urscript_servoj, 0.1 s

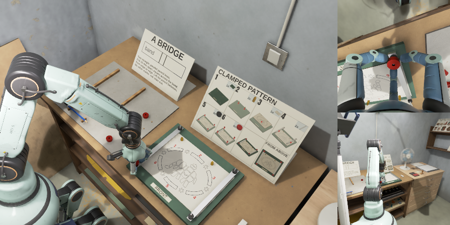R joints 37 12 118 11 42 -88, 311 -243 46, 0 1 -100, 73 69 0, 31, tips 0 -24 132, 20 12 133, -20 11 132. Torso joints 149. Base. Camera -45 -781 1147, 44 45 -78, 72 -70 1
servoj([0.6510, 0.2044, 2.0528, 0.1873, 0.7400, -1.5376])
rq_move(200)
set_thumb([0.000, -0.024, 0.132])
set_index([0.020, 0.012, 0.133])
set_middle([-0.020, 0.011, 0.132])
set_torso([0.149])
set_base([0.000, 0.000, 0.0000])

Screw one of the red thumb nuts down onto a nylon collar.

servoj([0.6485, 0.2066, 2.0523, 0.1810, 0.7391, -2.0454])
rq_move(201)
set_thumb([0.000, -0.023, 0.132])
set_index([0.020, 0.011, 0.133])
set_base([0.000, 0.000, 0.0001])
